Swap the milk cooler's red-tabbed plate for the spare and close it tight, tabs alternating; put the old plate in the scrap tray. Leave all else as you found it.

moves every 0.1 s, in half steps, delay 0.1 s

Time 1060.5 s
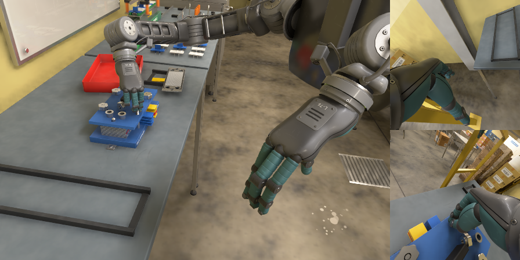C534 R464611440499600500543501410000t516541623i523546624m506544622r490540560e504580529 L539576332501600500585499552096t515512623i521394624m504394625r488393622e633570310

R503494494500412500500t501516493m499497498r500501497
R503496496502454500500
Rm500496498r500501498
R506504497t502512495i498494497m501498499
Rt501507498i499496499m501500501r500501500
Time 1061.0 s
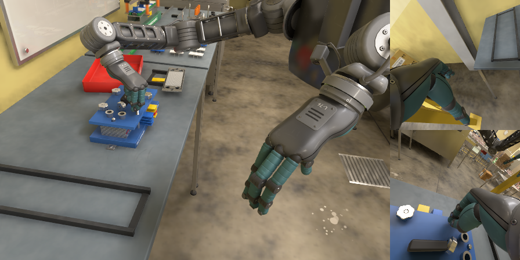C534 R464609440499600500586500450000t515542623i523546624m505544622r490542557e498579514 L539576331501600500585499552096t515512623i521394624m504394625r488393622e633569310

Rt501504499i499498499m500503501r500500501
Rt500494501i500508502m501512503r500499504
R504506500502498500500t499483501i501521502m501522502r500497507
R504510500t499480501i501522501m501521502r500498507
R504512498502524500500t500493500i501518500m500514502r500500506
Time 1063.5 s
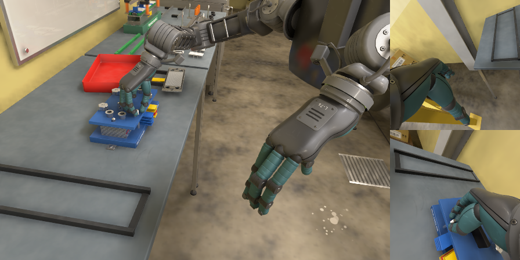C534 R465611439500600500418500442009t515534624i524557626m507558625r490540566e512585538 L539576331501600500585499552096t515512623i521394624m504394625r488393622e633569310

R500500500500482500500t500504500i500495499m500495500
R500500500500442500500t500504500m500495500
R500500502498412500500t500501499i500498499m500498499e499464524
R500498502498404500500t500509497i499496499m499496497r500500498
R498498500498404500500t501516494i498493498m499493496r500500497
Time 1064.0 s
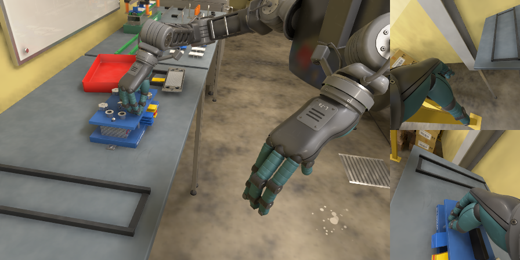C534 R465611439500600501444501417000t516537625i524550625m507553626r490540566e513581541 L539576331501600500585499552096t515512623i521394624m504394625r488393622e633569310

R500498498498402500500t501519493i497490496m499491495
R498496498498398500500t501517493r500500497
R498494496498394500500t501517493i498493497m500493496r500500497
R499492494498390500500e455502413
R499492494500388500500r500500497e455492407
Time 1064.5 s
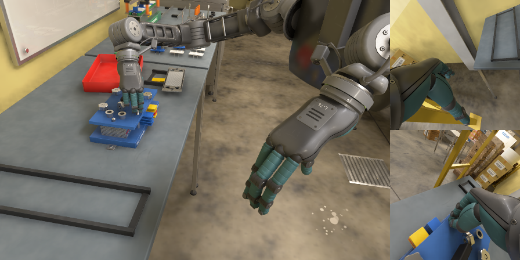C534 R465611440500600500531501405000t517542623i523547624m506548623r490540562e507583530 L539576332501600500585499552096t515512623i521394624m504394625r488393622e633570310

R502492496500394500500m499496498e457482408
R505494495500430500500r500501497e473484441
R505496495500470500500r500501497
hold
Rt501512496i498494498m500501501r500501499
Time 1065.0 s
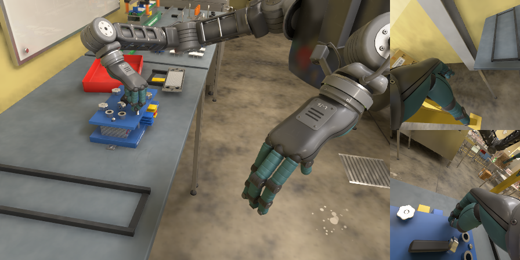C534 R464610440500600499586500449000t516542623i523548625m505544621r490541558e498580514 L539576331501600500585499552096t515512623i521394624m504394625r488393622e633569310

Rt501508497i499495498m500503502r500502500
Rt500502499i500501500m501508503r500501502
R503504496t499489501i502514502m501519504r500499505
R503508496502498500500t499481501i501522502m501522503r500499505
R504510498502504500500t499492502i501514501m501509503r500499506
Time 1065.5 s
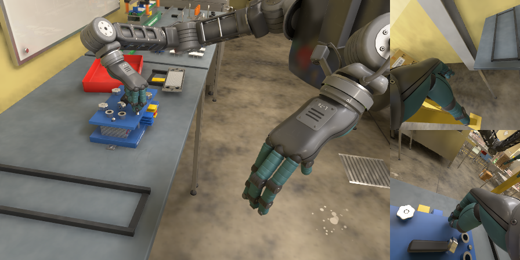C534 R464609440500600499586500450000t516540623i523549625m506550623r490542559e498580514 L539576331501600500585499553096t515512623i521394624m504394625r488393622e633569310

R502508498502540500500t499489501i499514499m500511501r500499505
R500504502502582500500t500494500
R500502504502606500500m500508500
R502500504502610500500e540484598
R502500500500608500500
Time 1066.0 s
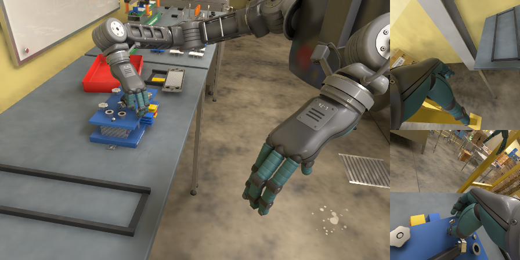C534 R465611439500600501553501415032t515523625i523571626m506570626r490540566e503581525 L539576331501600500585499552096t515512623i521394624m504394625r488393622e633569310

R500500500500604500500
R502500500500598500500
R504500498500594500500e524506529
R503500496500596500500e524552499
R502502496500604500500e517568476
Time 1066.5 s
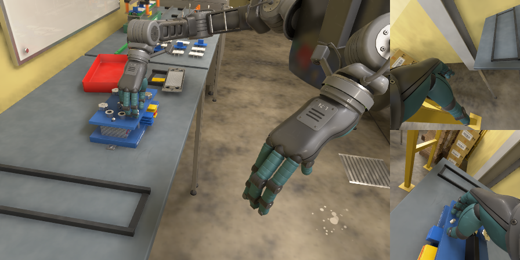C534 R465611440500600501464501407034t515522624i523571626m507571626r490540566e511577542 L539576331501600500585499553096t515512623i521394624m504394625r488393622e633569310

R496500500500590502500t500506500i500495500m499494500
R491502507502550502500
Ri500495500m499496501
Rt500505500i500494500m500496500
Rt500504500i500495500m500495500
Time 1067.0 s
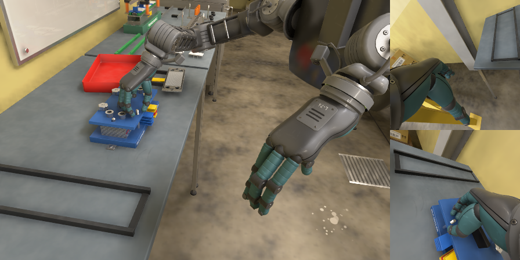C534 R465611440500600500418500443023t515528624i523566626m506565625r490540566e513586537 L539576332501600500585499552096t515512623i521394624m504394625r488393622e633569310

Rt500504500i500494500m500495500
Rt500504500i500494500m500495500
Rt500504500i500494500m500495500
Rt500504500i500494500m500495500
Rt500505500i500494500m500495500
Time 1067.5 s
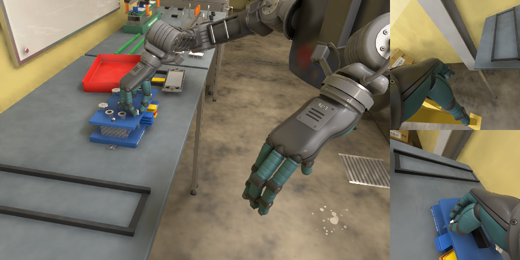C534 R465611439500600500418500443009t515534624i523558626m506557625r490540566e513586537 L539576331501600500585499552096t515512623i521394624m504394625r488393622e633569310

R500500500500494500500t500505500i500494500m500495500
R500500500500458500500t500505500m500499500
R500500502500420500500t500504498i500497498m500497498
R500500502498404500500t501512495i499495497m499494496r500500498e493454525
R500498500498404498500t501518492i498493496m499490495r500500497e481456506
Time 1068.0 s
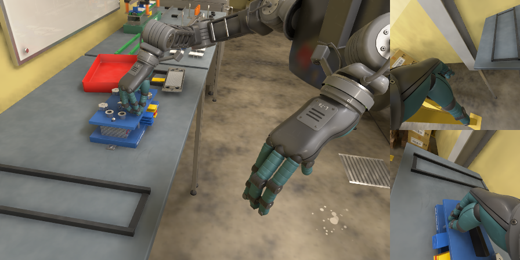C534 R465611439500600501439501421000t516538625i523550626m507554626r490540566e513583540 L539576331501600500585499552096t515512623i521394624m504394625r488393622e633569310

R498496500498404498500t501518493i498493497m499490495
R498494498498400500500t500517493r500500497
R498494496496396500500r500500497
R499492494498392500500i498493497
R499492494498390500500r500500497
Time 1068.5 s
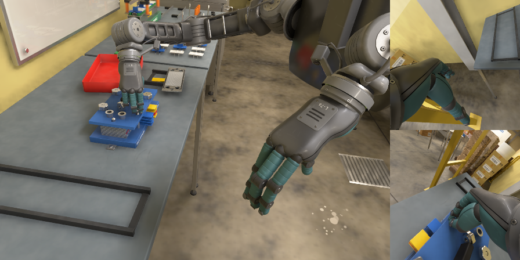C534 R465611440500600501524501403000t518542623i523549624m506547623r490540562e507581533 L539576331501600500585499553096t515512623i521394624m504394625r488393622e633570310

R501490494500388500500e456490403
R501492494500412500500r500501497e465478426
R501494494500456500500
Rt500515494r500501498
Rt500513495m500500501r500501499
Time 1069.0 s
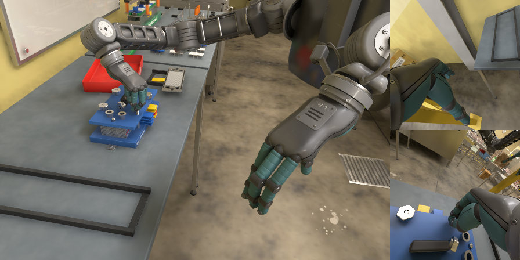C534 R464610440500600499586500449000t517543623i523548624m506544621r490541558e498579514 L538576332500600500585500552096t515512623i521394624m504394625r488393622e633569310

Rt500507498i499496499m500503502r500502499
R505504495502498500500t499505498i499498499m500505502r500501501
R505504495t499494501i501507501m501514504r500499504
R503506496t498483501i502518501m501522504r500499505
R503510496t498479501i500521500m501522503r500499505
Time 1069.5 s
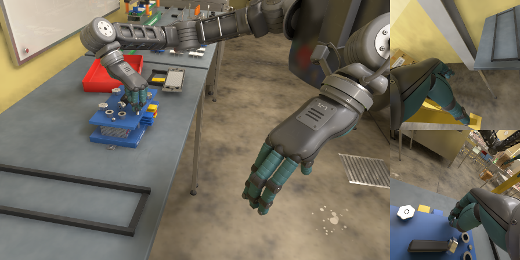C534 R464610440500600500587500450000t517542623i524551625m506548622r490542558e498579514 L539576332501600500585499553096t515512623i521394624m504394625r488393622e633569310

R502510500502524500500t499489501i499510500m500512501r500499506
R500504502502566500500t500493500i498507499m500508500
R500500504502598500500m500504500
R502500502500608500500i500503500
R502500500500608500500
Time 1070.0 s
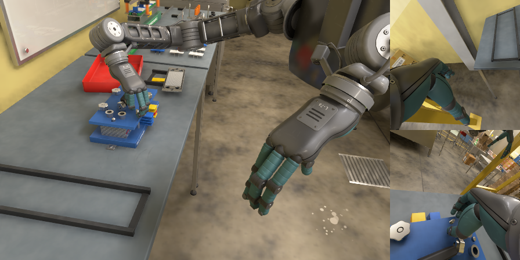C534 R465611439500600501560501420032t515523624i523570625m506571625r490541566e502581524 L539576331501600500585499552096t515512623i521394624m504394625r488393622e633569310

R502500498500604500500
R502500500500602500500
R502500500500598500500e525486543
R502502498500594500500e524528515
R502502496500600502500e518560486
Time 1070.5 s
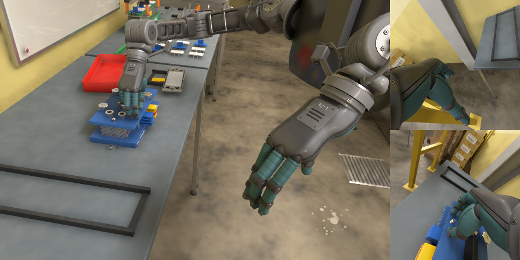C534 R465611440500600501469501405034t515522624i524572625m506572625r490541566e511576542 L539576331501600500585499552096t515512623i521394624m504394625r488393622e633569310

R500500498500600502500t500505500i500495500m500495500
R493500505500568502500
Rt500505500i500494500m498496501
Rt500504500i500494500m499497501
R502504500502500498500t500503500i500494500m500496500
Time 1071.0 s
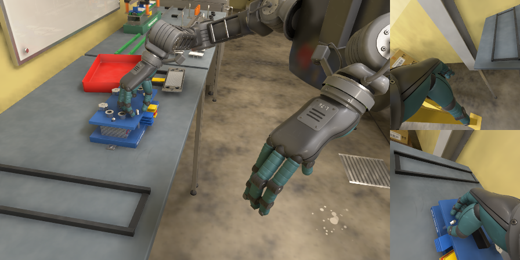C534 R465611439499600499418499443024t515527624i524567626m507566625r490541566e513585538 L539576331501600500585499552096t515512623i521394624m504394625r488393622e633570310

Rt500503500i500494500m500495500
R500500500t500504500i500494500m500495500
Ri500494500m500495500
Rt500504500i500494500m500495500
Rt500504500i500494500m500495500
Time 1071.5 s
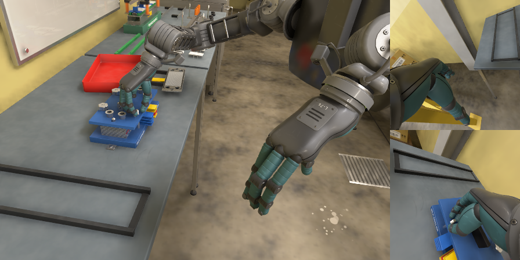C534 R465611439500600500418500443011t515532624i524558626m506559625r490541566e513585538 L539576331501600500585499552096t515512623i521394624m504394625r488393622e633570310

Rt500504500i500494500m500495500
R500500500500474500500t500504500m500495500
R500500500500434500500t500504500m500498500
R500500502500408498500t499504500m500500499
R500498502498400498500t500506498i499495498m500496498
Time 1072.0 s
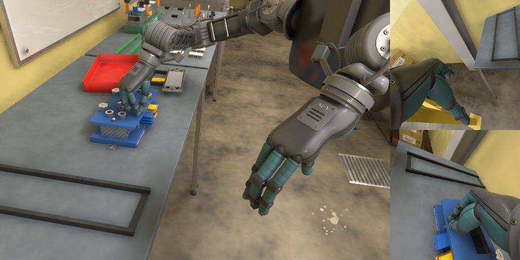C534 R465611439500600501433501426000t516537624i524550626m506553626r490541566e513583540 L539576331501600500585499552096t515512623i521394624m504394625r488393622e633570310

R498498500498400500500t501512495i497492497m499492496r500500497
R500496498498398500500t502518492i497490496m499489495
R500494496498396500500r500500497
R499494494498392500500i498493497r500500497
R501494494498390500500t501516494e456496415
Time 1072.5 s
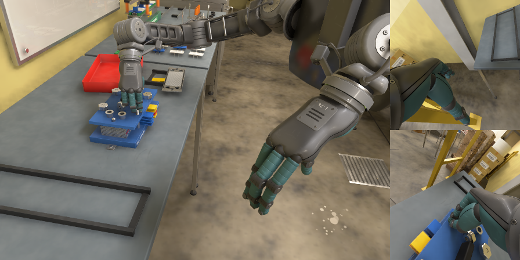C534 R465611440500600501518501402000t516541623i523545624m506545622r490541563e508583533 L539576332501600500585499552096t515512623i521394624m504394625r488393622e633570310

R501494494498388500500m500498499r500500497
R503494494500402500500r500500497e460478418
R503496494500442500500i497492496
R503498496t502517493m500497499r500501497
hold
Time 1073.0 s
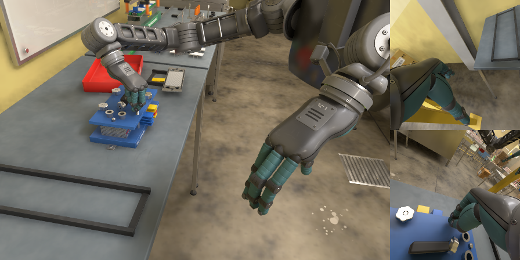C534 R464610440500600499586500448000t516542623i523545624m506544621r490541558e499581514 L539576331501600500585500553096t515512623i521394624m504394625r488393622e633570310

R505502495502500500500t501511496i499495498m500499500
Rt500506498i500497499m500503502r500501500
Rt500504499i500498499m500504502r500501502
Rt499497500i501506501m501511503r500500504e498494502
R504504498t499486500i502519502m501521503r500499505
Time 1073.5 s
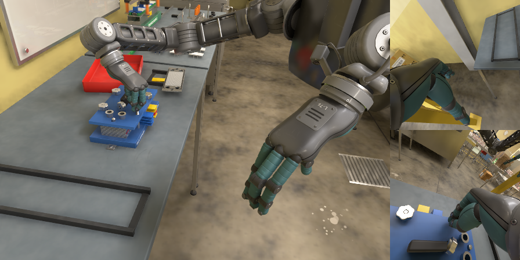C534 R464610440500600500586500450000t516540624i523546624m506545622r490542557e498580513 L539576331501600500585499553096t515512623i521394624m504394625r488393622e633570310

R502508498502498500500t499482500i501525501m501523502r500499506e497488504
R502512498502512500500t500496500i501512499m500510502r500499505e502492518
R500506500502554502500t500493501i499512499m499510501r500499504e516498552
R500504504502592500500t500496500m499506500
R503502506500608500500t500494500i499506500
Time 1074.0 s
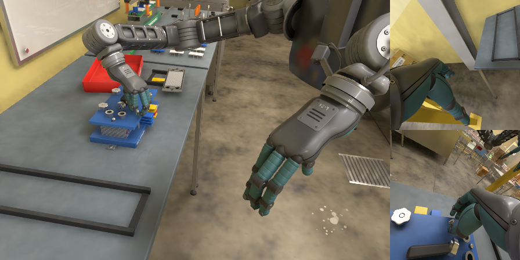C534 R465611439500600500578501437022t515528624i524565625m507565625r490541565e499579518 L539576331501600500585500553096t515512623i521394624m504394625r488393622e633570310

R502500502500610500500m500502500
R502500498500606500500
R500500498500600500500
R500500500500596500500
R502500500500592500500e519494528
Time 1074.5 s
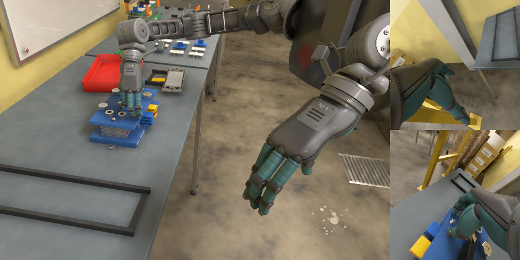C534 R465611439500600501492501400034t515522624i523571625m506572625r490540566e509574540 L539576331501600500585499552096t515512623i521394624m504394625r488393622e633569310

R504500498500594500500e516536502
R504502498500600500500e511562476
R496502502500582502500t500505500i500496500m499495500
R491504507502544502500m499496500
Rt500505500i500496500m499496500
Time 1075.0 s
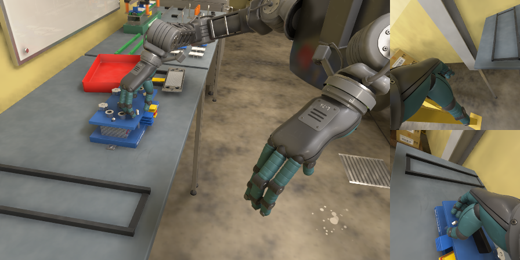C534 R466610438500600499421499438031t515523624i523571625m507568625r490540566e512581540 L539576331501600500585499553096t515512623i521394624m504394625r487393622e634569310

Rt500504500i500496500m500496500
Rt500504500i500496500
Ri500496500m500496500
Rt500504500i500496500m500496500
Rt500504500i500496500m500496500
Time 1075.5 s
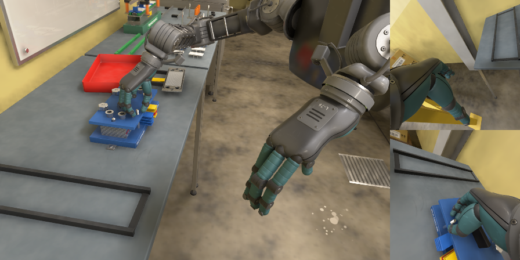C534 R465611439500600500418500443018t515530624i523564625m507562625r490540566e512582539 L539576331501600500585499553096t515512623i521394624m504394625r487393622e633569310

Rt500504500i500496500m500496500
Rt500504500i500496500m500496500
Rt500504500i500496500m500496500
Rt500504500i500496500m500496500
Rt500504500i500495500m500496500
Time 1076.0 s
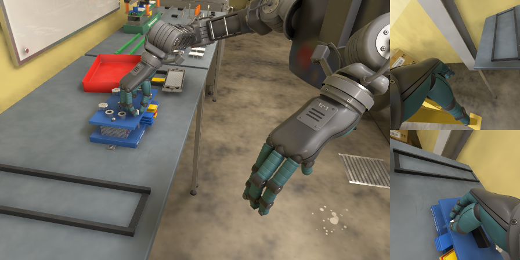C534 R465611439500600500418500443006t515536624i523558625m507556625r490540566e512582539 L539576331501600500585499552096t515512623i521394624m504394625r488393622e633569310

Rt500495500i500503500m500506500
Rt500481500i500518500m500522500
Rt500478499m500526499
Rt500487500m500514500
Rt500497500m500510502
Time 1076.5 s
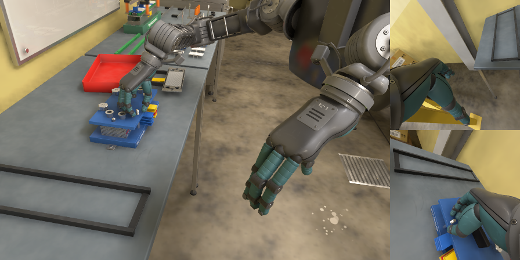C534 R465611440500600501418500443029t515523625i524569625m506566624r490540566e512582539 L539576331501600500585499552096t515512623i521394624m504394625r488393622e633569310

Rm500508502
R498498496m500509502
R498482496m500510502
R498458496m501510502
R498428498m500501501
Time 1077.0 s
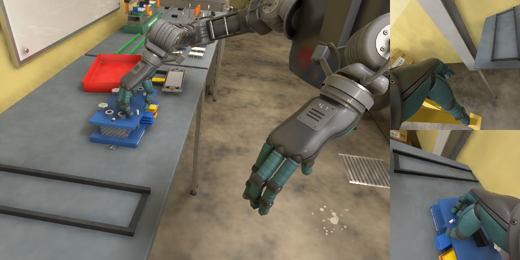C534 R465609440500600500418500443039t515520625i524573625m506575625r490540566e511582539 L539576331501600500585499553096t515512623i521394624m504394625r488393622e633569310

R500406500m500496500
R500414500
R500438498m500497499
R500468500
Rm500499500
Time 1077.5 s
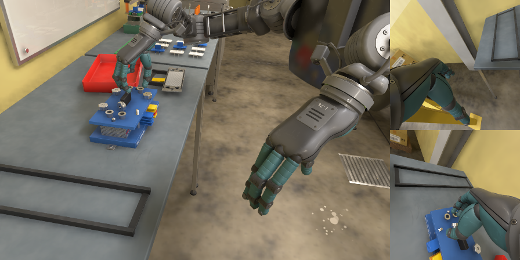C534 R465590439500600500418500443039t515520625i524573625m506574626r490540566e507578534 L539576331501600500585499553096t515512623i521394624m504394625r488393622e633569310

hold
R500500500
hold
Rt500498500i500504501m500497498
Rt499489501i497514502m499483488
Rt499477501i495525501m499475472
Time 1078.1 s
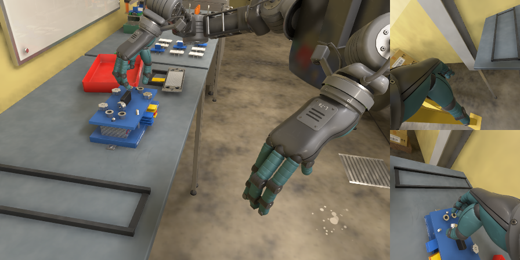C534 R465588439500600500418500443039t515519625i523576626m506571624r490540566e506578534 L539576331501600500585499552096t515512623i521394624m504394625r488393622e633569310

Rt500472498i493526497m500475457
Rt500479497i494518496m501487462
Rm501496479
Rt500495499m501500492
hold
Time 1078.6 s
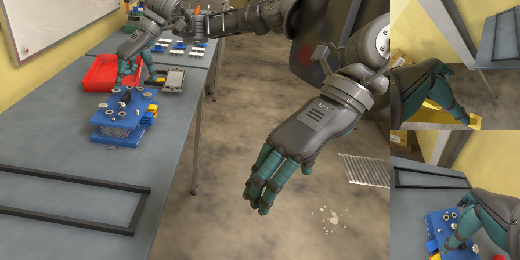C534 R465588439500600500418500443070t515489623i515605624m506544576r490540566e506578534 L539576331501600500585499553096t515512623i521394624m504394625r488393622e633569310

hold
R486510500504522502500t500504501i500496501
R474522501509546505500t500512502i500489502
R470526500513562507500t500514501i500489501
R472524499517568506500t500513500i500486500
R476518499517562504500t500510500i500489500
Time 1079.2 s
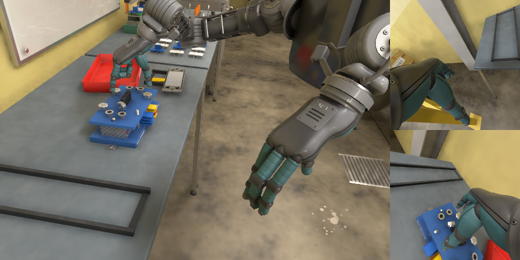C534 R461592440499600506405500468057t515498625i515596626m507544575r490540566e504580527 L539576331501600500585499553096t515512623i521394624m504394625r488393622e633569310

R480516500514554502500t500512500i500488500
R482516500512548501500t500503500i500497500e471462459
R482516500512546499500t500507500i500495500m500500499e459408481
R476514505510546499500t500503500i500495500e462390484
R477516507510546497500e471398475
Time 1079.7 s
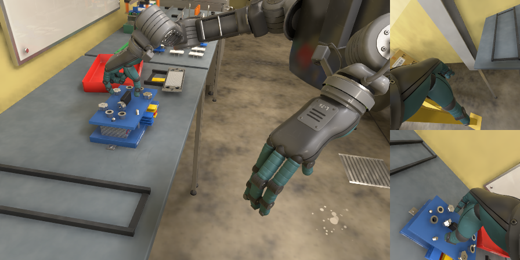C534 R456597440504598518402500517038t515510625i515583625m507544574r490540566e496574513 L539576331501600500585499553096t515512623i521394624m504394625r488393622e633570310

R478518505510544497500t500503500i500496500e480422468
R478516503508538497500t500503500m500500501e485440459
R484512502506526497500t500499500e493466475
Rt501507499i501491499m500500499r500500499e496484486
R498502502t500501500i500499500m499500500r499500500
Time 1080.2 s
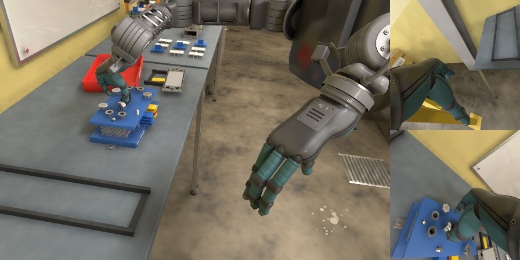C534 R450600441513597522414500551030t515515625i515577625m507544574r490540566e491555505 L539576331501600500585499553096t515512623i521394624m504394625r488393622e633570310

R500500500t500502500
R500500500m500500501r500500501
R502510502
R507524505500502500500e500494504
R509534507500504500500e501488506
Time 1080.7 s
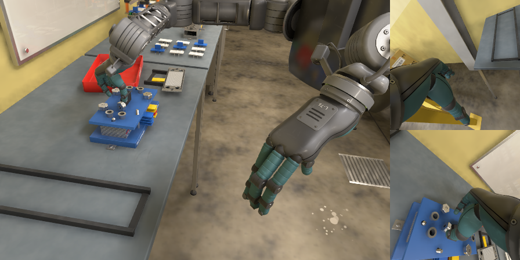C534 R450601441513597522414500551028t515517624i515576625m506544574r490540566e491554505 L539576331501600500585500553096t515512623i521394624m504394625r488393622e633570310

R509534507498504500500e501488506
R507530507500504500500e500496504
R505522505e500500502
R502512502
hold
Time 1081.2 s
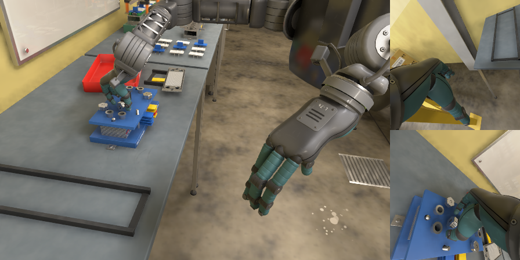C534 R452609443514597522416500554028t515517624i515576625m506544575r490540566e491553506 L539577331501600500585499552096t515512623i521394624m504394625r488393622e633569310

R500500500
hold
Rt500503500i500498500
Rt500506500i500495500
hold
Rt500505500i500495500
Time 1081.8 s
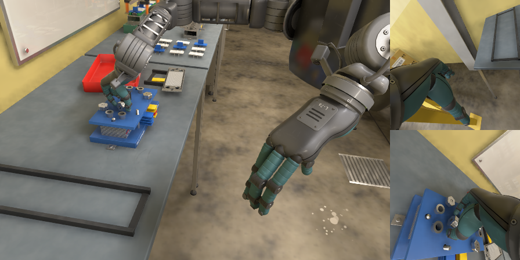C534 R452610443514597522416500554022t515521625i515573625m506544575r490540566e491553507 L539576331501600500585499553096t515512623i521394624m504394625r488393622e633569310

Rt500504500i500495500
Rt500504500i500495500
Rt500505500i500495500
Rt500505500i500495500
Rt500503499i500496499
Rt501508497i501491497m500500497r500500498
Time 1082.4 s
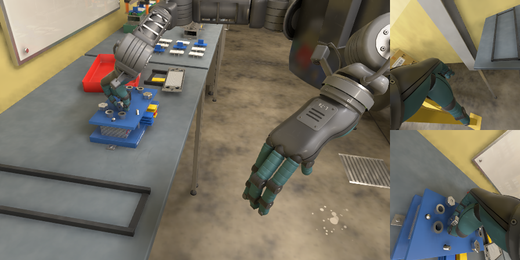C534 R452610443514597522416500554014t515526625i515567626m506544575r490540566e491553507 L539576331501600500585499553096t515512623i521394624m504394625r488393622e633569310

Rt501514496i502486496r500500497
Rt501515496m500500497
Rm500500497r500500497
Rm500500497r500500497
Rm500500497
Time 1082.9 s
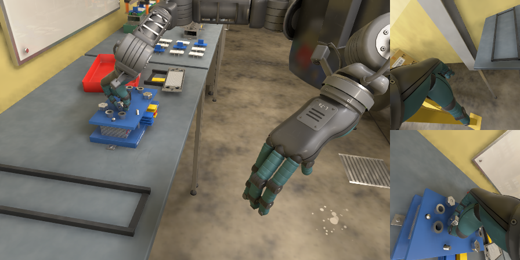C534 R452610443514597522416500554013t515527624i516566625m507544570r490540562e491553507 L539576331501600500585499552096t515512623i521394624m504394625r488393622e633569310

Rm500500497r500500497
hold
Rm500500497r500501497
R500496500
R500492500m500500497r500501498e500490502
R500488500e498480498
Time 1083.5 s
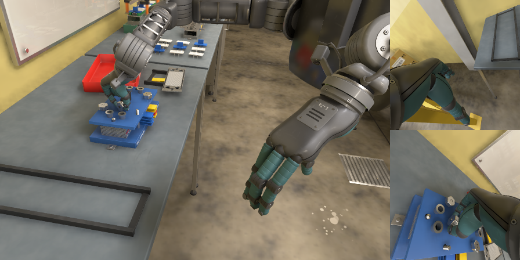C534 R452609443514597522416500554013t515527624i516566625m507544565r490541558e491553507 L539576331501600500585499552096t515512623i521394624m504394625r488393622e633569310

R500484500e500476498
R500478500m500501499r500501499e500478498
R500470500e500470498
R500478500e500474500 Le498504500
hold
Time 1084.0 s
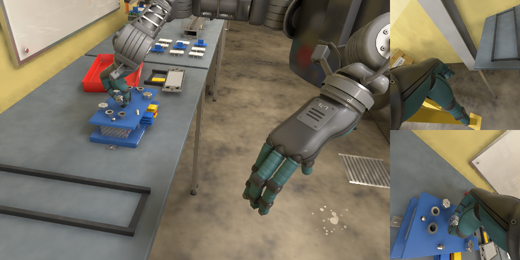C534 R452604443514597522416500554013t515527624i516566625m507545563r490542556e491547506 L539576331501600500585499553096t515512623i521394624m504394625r488393622e634569310

hold
hold
R510490483e498490484
R522480465498500500500e497484472
R534482448489496507500e498490480
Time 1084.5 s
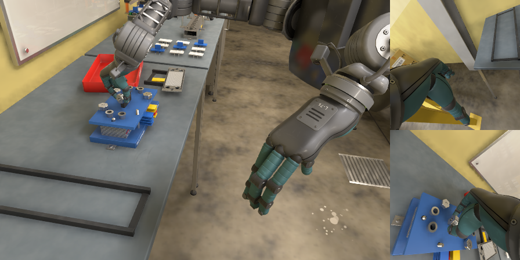C534 R454602441514597522416500554013t515527624i516566625m507545563r490542556e491544505 L539576331501600500585499552096t515512623i521394624m504394625r488393622e633570310

R541494443477490513500e500500498
R544504446470486516500e502506514
R539502453466484518500e503508526
R533500458466484518500e504508530
R530502462466484516500e505508528
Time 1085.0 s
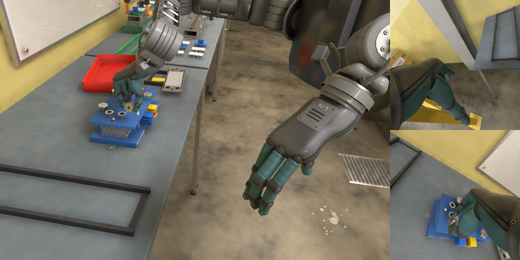C534 R463601426499600499410500544013t515527624i516566625m507545563r490542556e491544505 L539576331501600500585499552096t515512623i521394624m504394625r488393622e633570310

R530504464465484514500e506510532 Le500502500
R530504466463484512500
R528502464463486512500
R526506467463486512500
R526506465463484510500
